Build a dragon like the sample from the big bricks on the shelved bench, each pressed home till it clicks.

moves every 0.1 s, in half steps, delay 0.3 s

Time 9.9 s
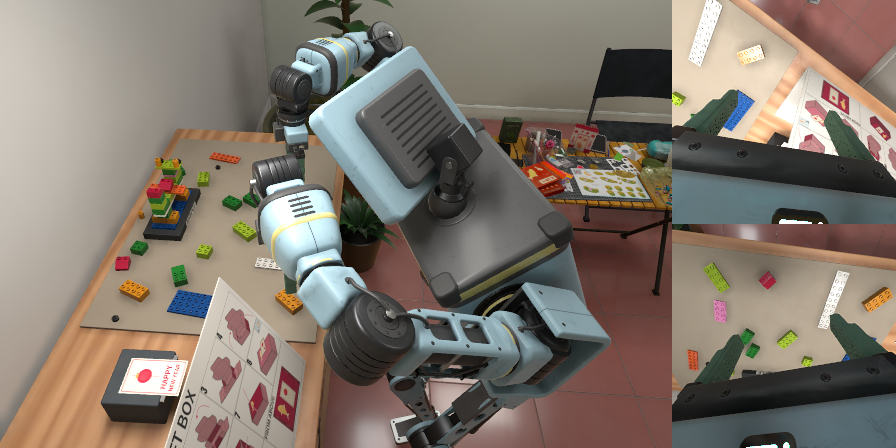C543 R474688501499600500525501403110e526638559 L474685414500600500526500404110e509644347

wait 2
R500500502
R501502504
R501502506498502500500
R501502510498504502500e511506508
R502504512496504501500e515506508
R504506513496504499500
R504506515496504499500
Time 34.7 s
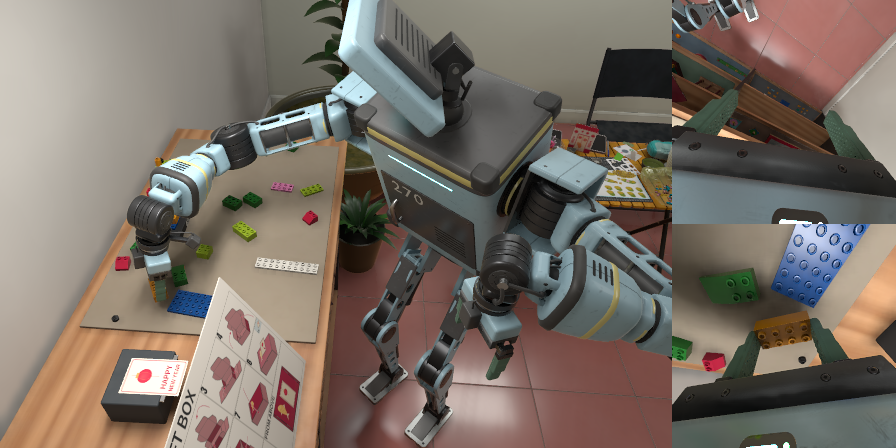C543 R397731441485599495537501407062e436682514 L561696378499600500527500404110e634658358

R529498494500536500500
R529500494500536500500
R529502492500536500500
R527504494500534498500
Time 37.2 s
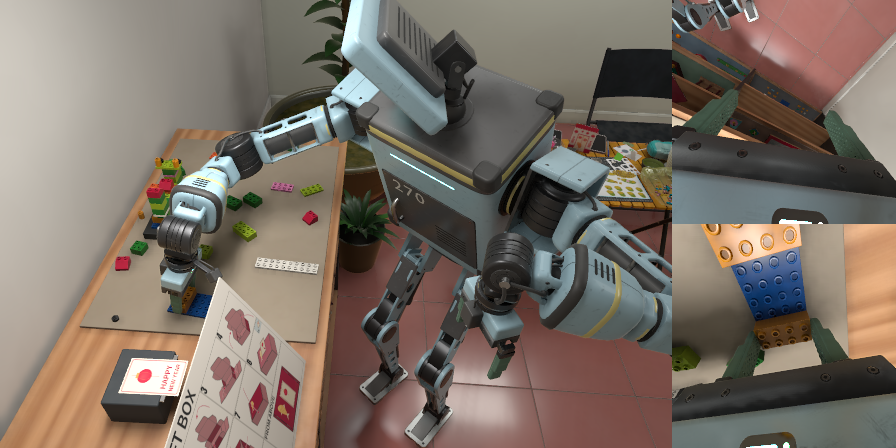C543 R410738438484599503479500402062e438688510 L562696378499600500527500404110e635658359

R500502500500500500500
hold
hold
hold
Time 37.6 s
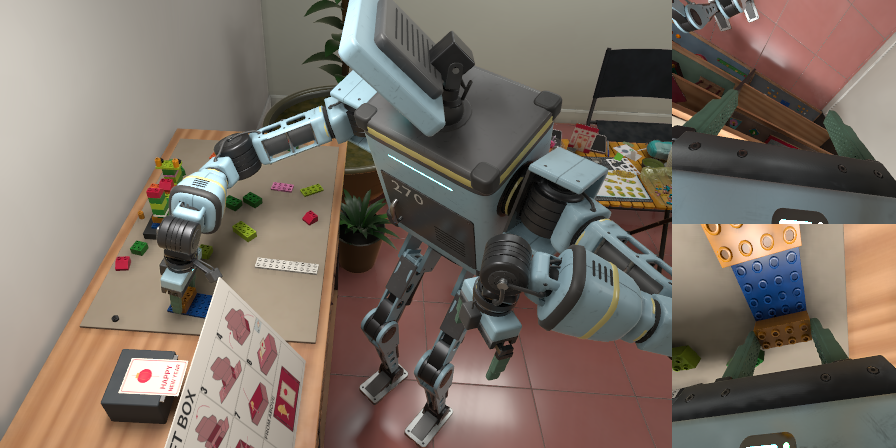C543 R410738438484599503479500402062e438688511 L561696378499600500527500404110e635658358

hold
R500502500500500500510
R500502500500500500509
hold
hold
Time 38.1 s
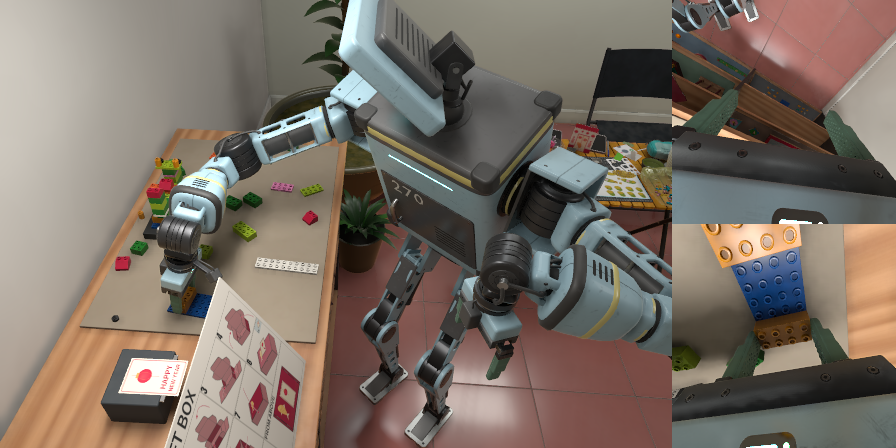C543 R410738438484599503479500402062e438688511 L561696378499600500527500404110e635658359

R498488502e496488503
R495466505
R479452523500500498476
R455454548499500494500
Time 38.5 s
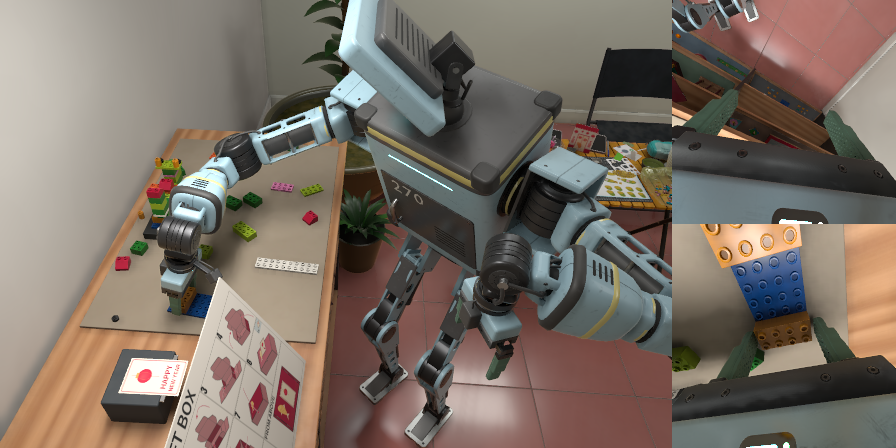C543 R410738438484599503479500402071e438688511 L561696378499600500527500404110e635658359

R436468568499502494500
R429484577499504494500
R427492579499504492500
R427496579499504492500e495482538
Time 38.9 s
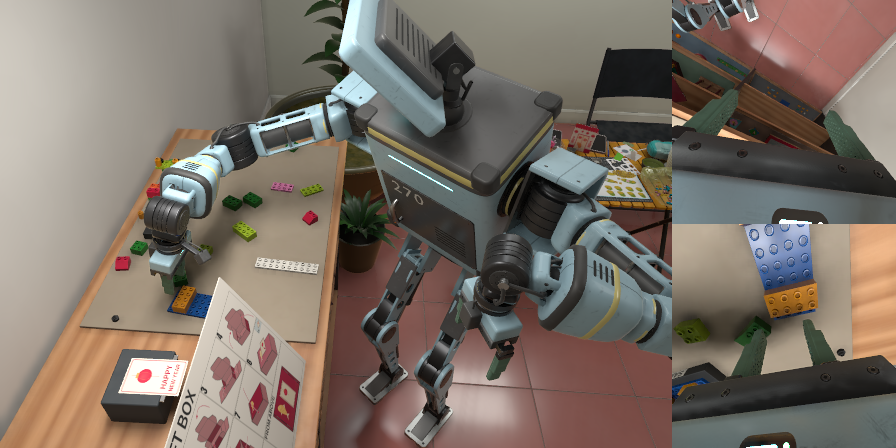C543 R403728446487599503479500402047e436683515 L561696377499600500527500404110e635658358

R427496579499502494500
R427496581499502494500
R429502577499504494500
R434512570499504494500
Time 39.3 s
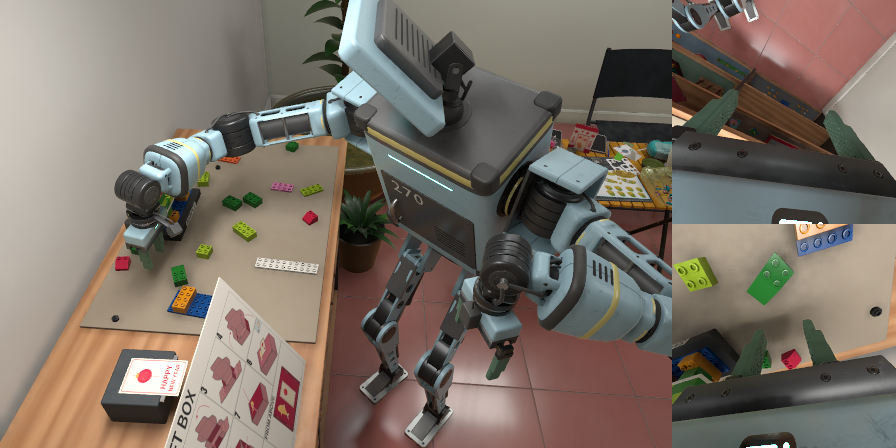C543 R388727463492600502476500403047e435680524 L561696378499600500527500404110e635658358

R451526552499502494500
R472534530499502496500
R488530513500502498500
hold
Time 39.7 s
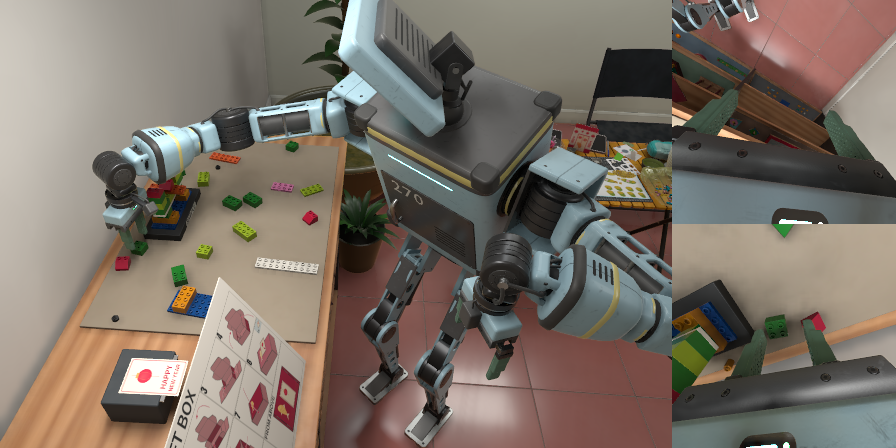C543 R373728479498600501474500403047e434678526 L561696378499600500527500404110e635658358

hold
R500500500
hold
R502506502
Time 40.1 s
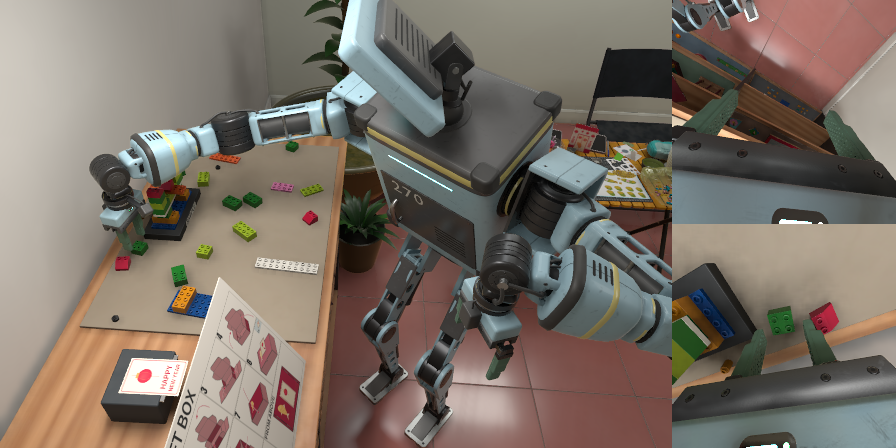C543 R371733481499600501473500404047e435679524 L561696378499600500527500404110e635658358

R506512503500504500500
R506518503
R502524502
R500526502
R500520500
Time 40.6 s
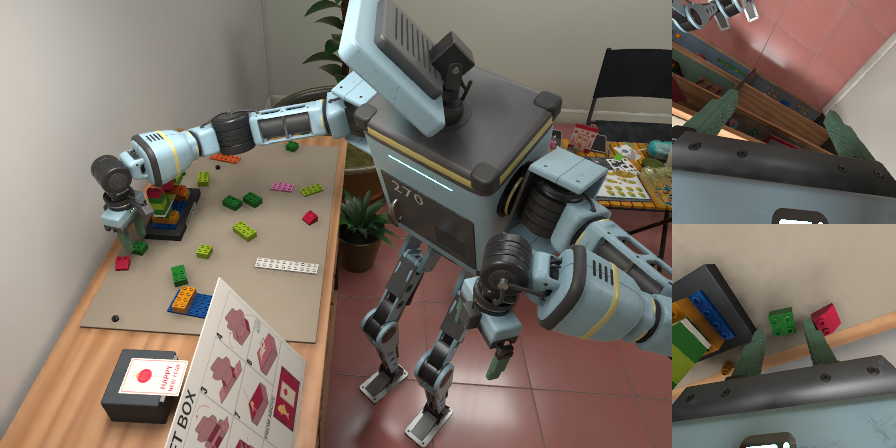C543 R371734482499600501472501404047e435680525 L561696378499600500527500404110e635658358

R500512498
R500508500
hold
R500502500
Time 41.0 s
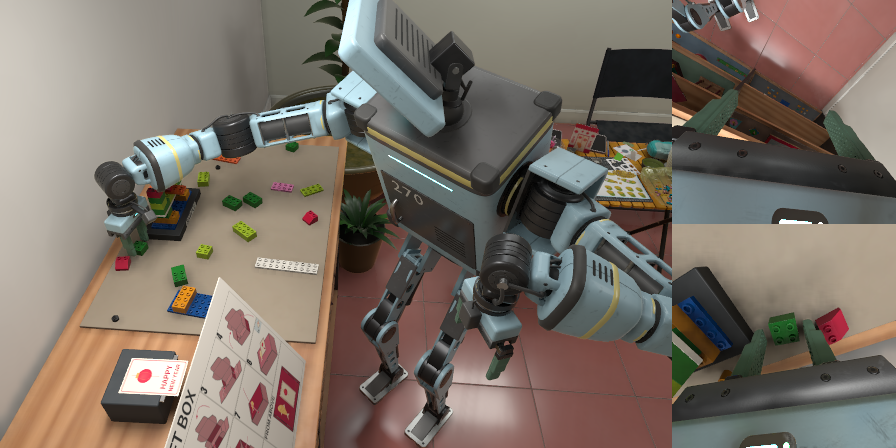C543 R371739482499600501471501404047e435682525 L561696378499600500527500404110e635658358

R500500500500500500473
hold
hold
hold
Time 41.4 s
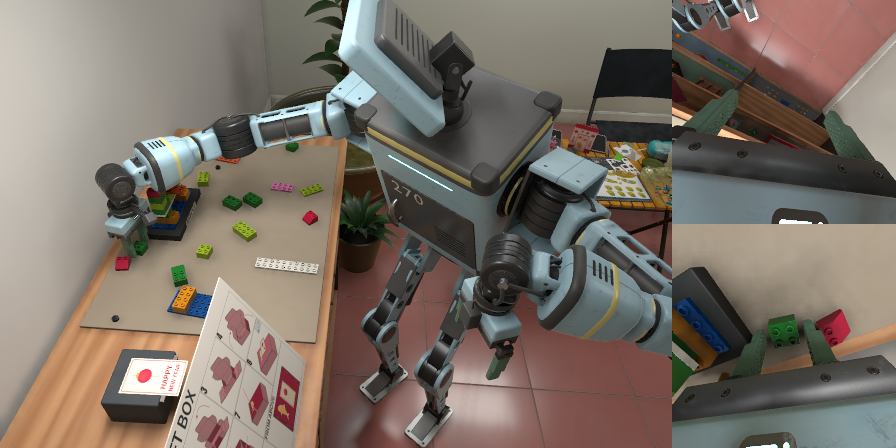C543 R371740482499600501471500404047e435682525 L561696378499600500527500404110e635658358

R502498498
R507482495
R516466488
R539464469e499488522
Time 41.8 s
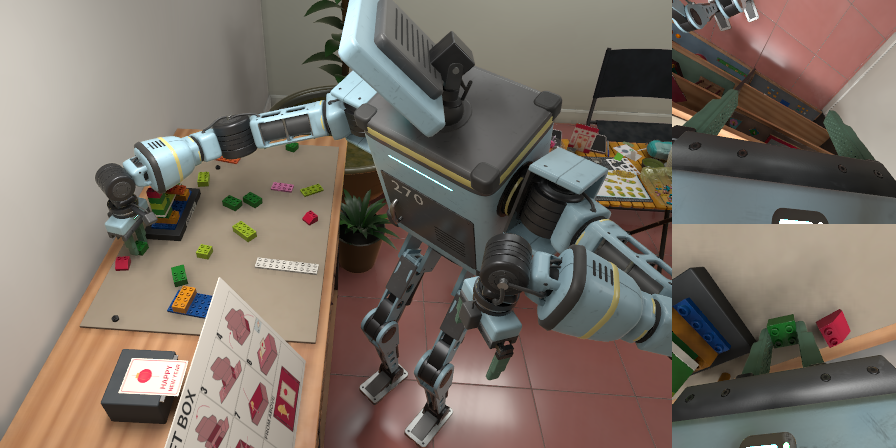C543 R371740482499600501471500404030e435682525 L561696378499600500527500404110e635658358

R563474452500498500500
R577482440500496500500
R579488438
R579490438500498498500
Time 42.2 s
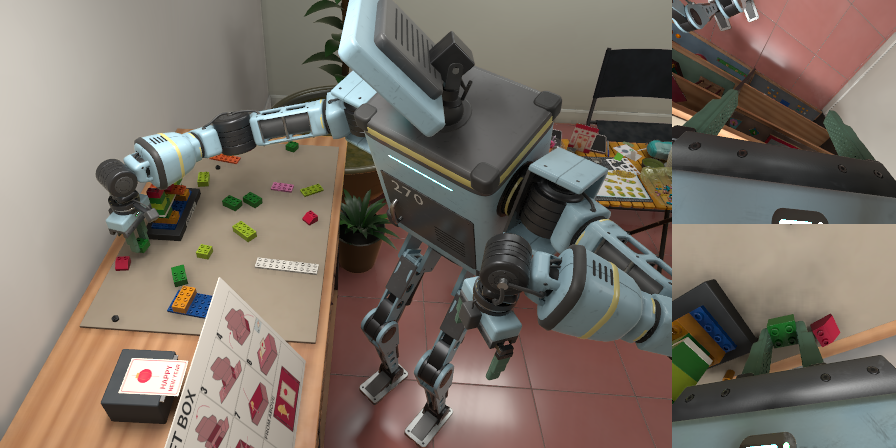C543 R375734479499600501471500404030e435681528 L561696378499600500527500404110e635658358

R581490438
R579490436500496498500e501502480
R579490436
R579490436498496500500
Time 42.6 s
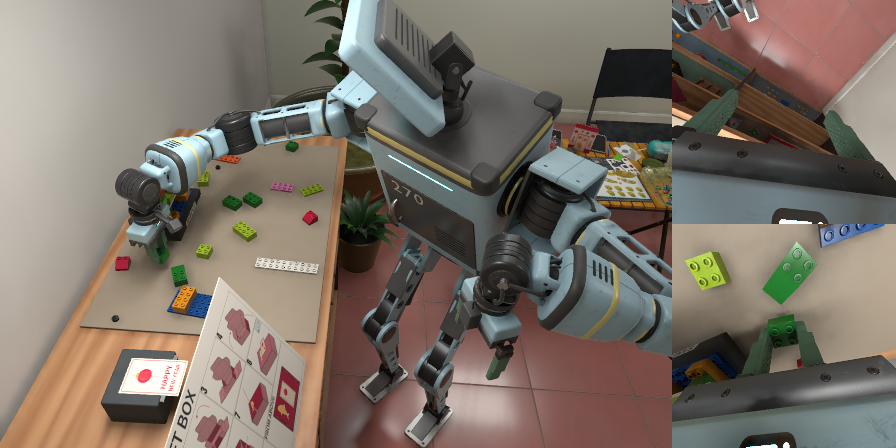C543 R392731466499600501473501404030e435682529 L561696378499600500527500404110e635658358

R581490438
R579490438500498500500
R577490438
R572492443500496500500
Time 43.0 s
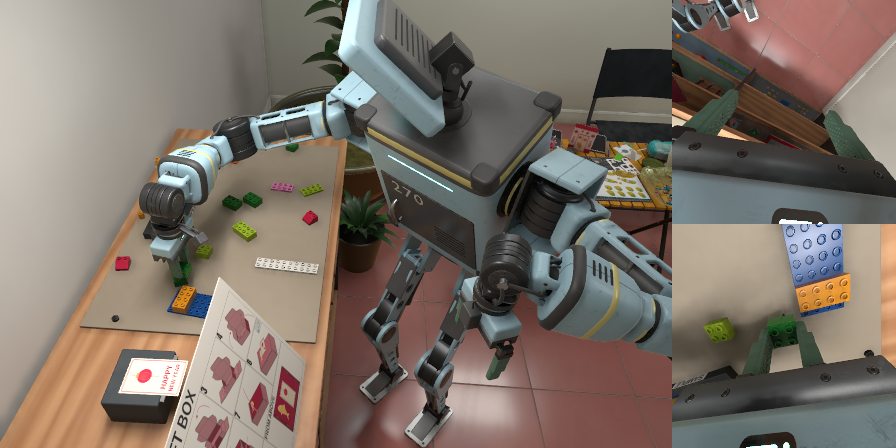C543 R409729452499600501476500403030e436684523 L561696378499600500527500404110e634658358

R565496448e508502457
R547508464500498498500e508502469
R527518479
R511516491
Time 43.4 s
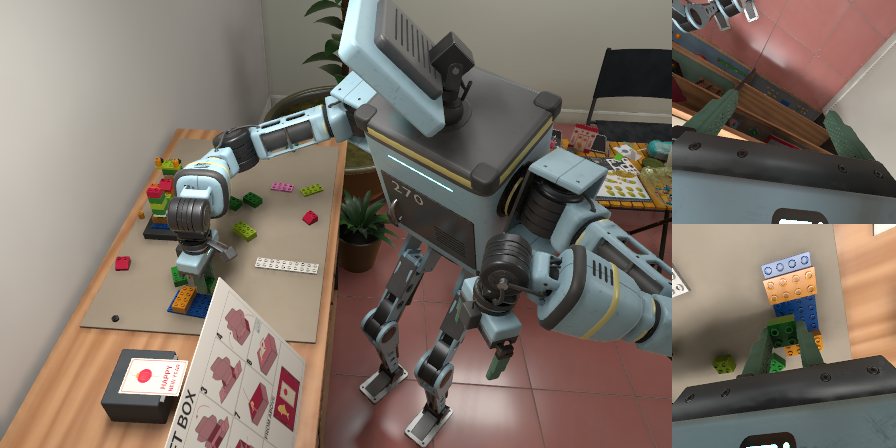C543 R426727439499600501478500403030e437686513 L561696377499600500527500404110e634658358

hold
R500500500
hold
hold
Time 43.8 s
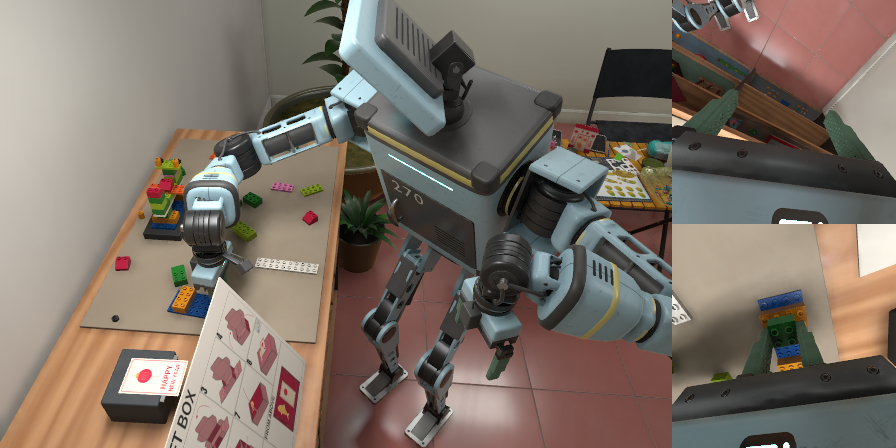C543 R433729433499600501478501402030e439687508 L561696378499600500527500404110e635658359

R500506500
R500510500
R500512500
R500512500
R500512500
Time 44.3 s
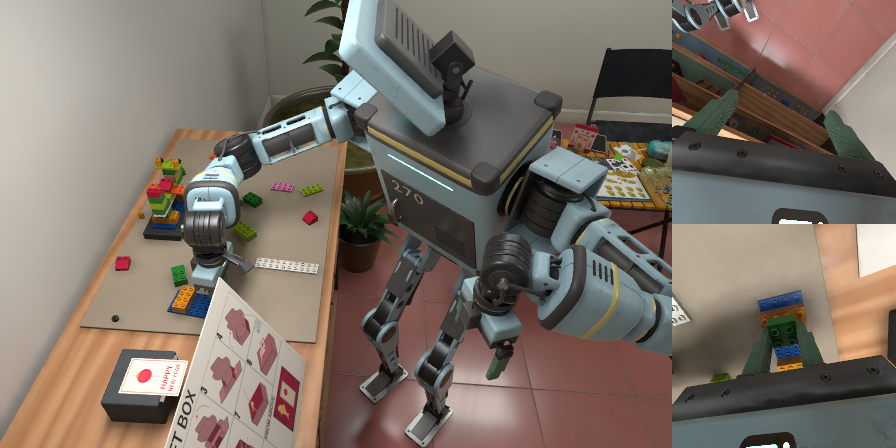C543 R433730433499600501478501402030e439687509 L561696378499600500527500404110e635658359

R500510500
R500510500
R500514500
R500522500
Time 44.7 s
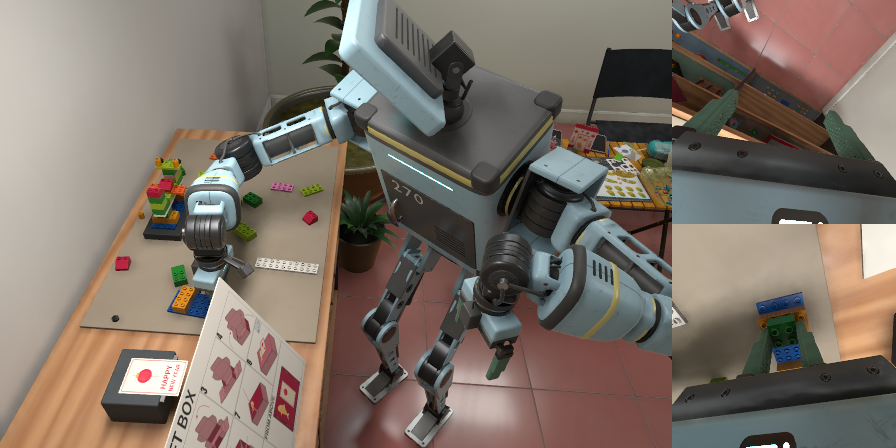C543 R433732433499600501478501402030e439688509 L561696378499600500527500404110e635658359

R500526500
R500524500
R500522500
R500512500
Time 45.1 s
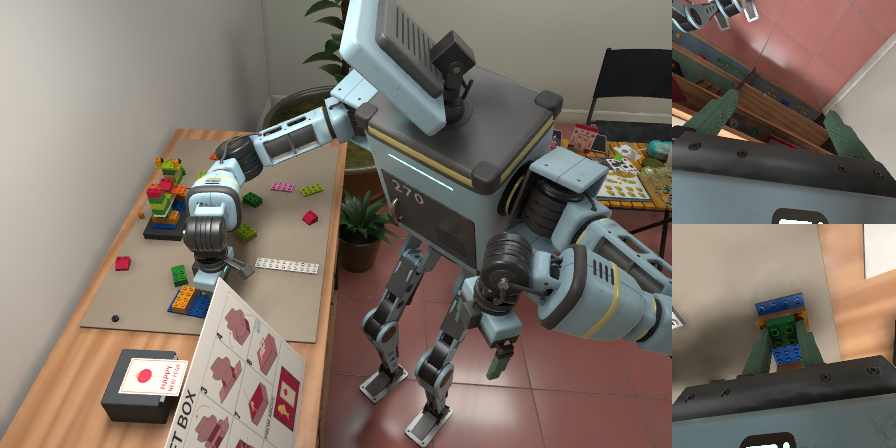C543 R433733433499600500478500402030e439689509 L562696378499600500527500404110e635657359

R500504500
R500502500
hold
hold
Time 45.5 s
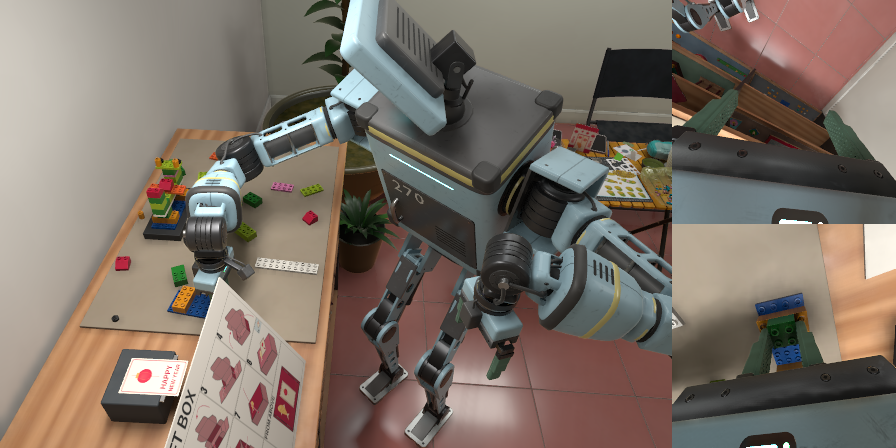C543 R433733433499600501478500402030e439689509 L562696378499600500527500404110e635658359

hold
R500502500500500500510
R500502500500500500509
hold
hold
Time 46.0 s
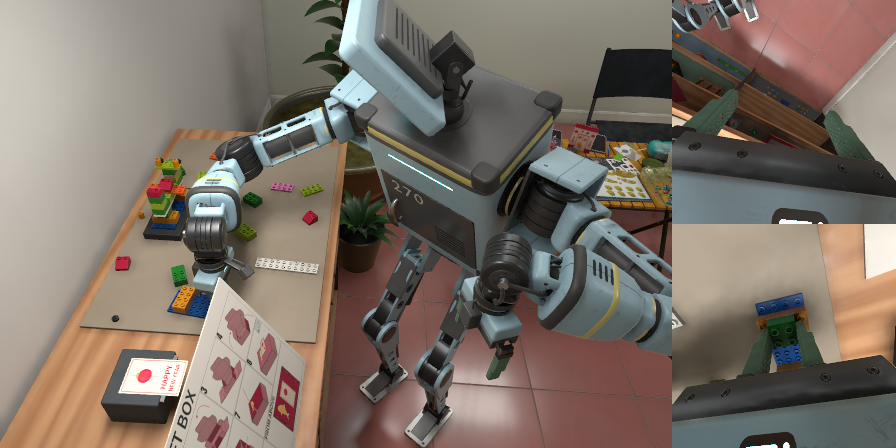C543 R433733433499600501478500402030e439689509 L561696378499600500527500404110e635658359

R500496500
R500476500
R500450500500498500508
R498420502500494500500e489458494
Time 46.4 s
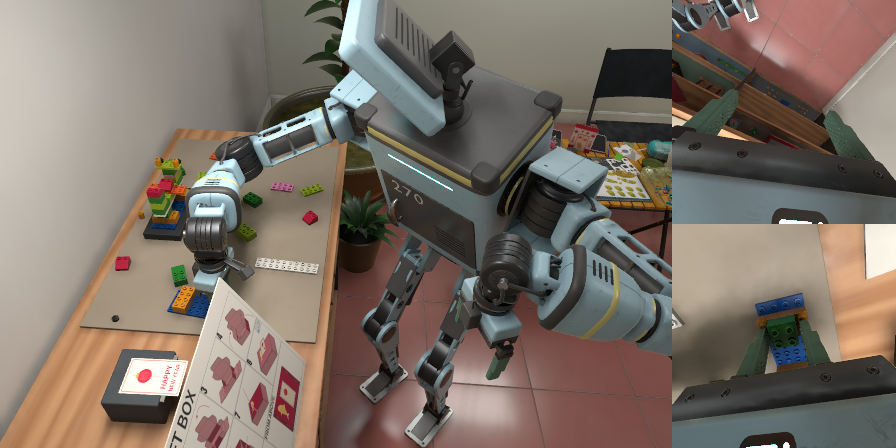C543 R433734433499600501478500402039e439689509 L561696378499600500527500404110e635658359

R497406510500490498500e483432504
R488402529500486498500e478416525
R479412552500486498500e481424550
R468440576501488496500e484444571
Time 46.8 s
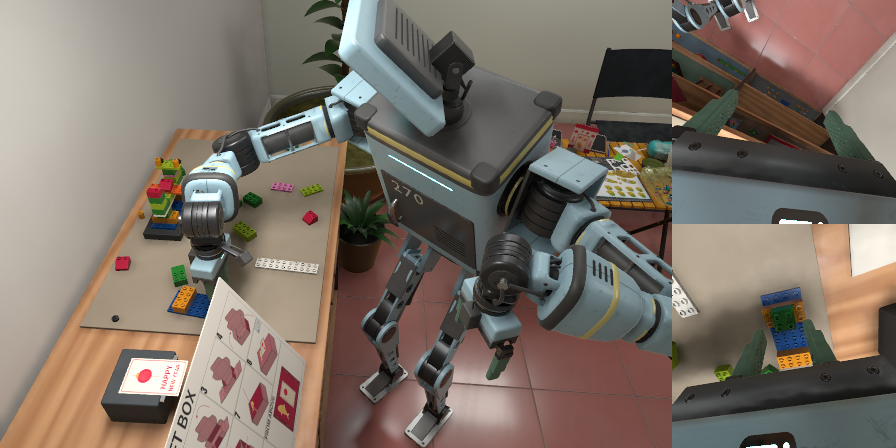C543 R433721433499600500481500402047e438684508 L561696378499600500527500404110e635658359

R462462590501486496500e491468584
R459480597501486496500e496488588
R456486599500486498500
R456490601500488498500
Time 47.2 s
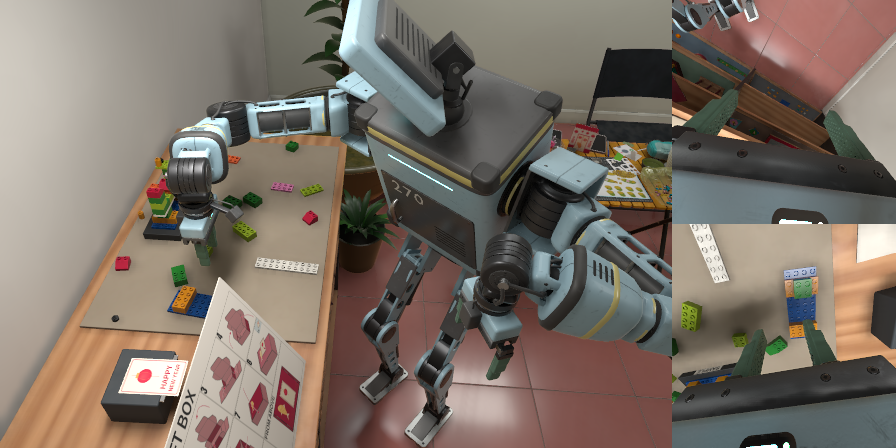C543 R428705446501600500491500400047e434669518 L561696378499600500527500404110e635658359

R456490599501488496500
R456492599501486496500
R456490599500486498500
R458488599502486498500
